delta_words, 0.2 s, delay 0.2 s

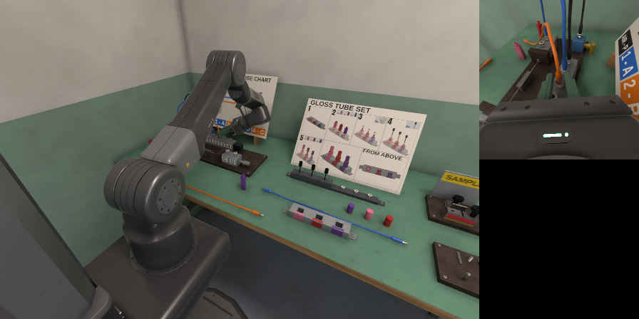R -107 473 988, -90 42 14, 16 0 99, 22. Base. Camera 562, -1 54 84, 100 2 0

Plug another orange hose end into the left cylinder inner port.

R right 14 up 8 near 5 tipnear 1 cw 1 B500500500
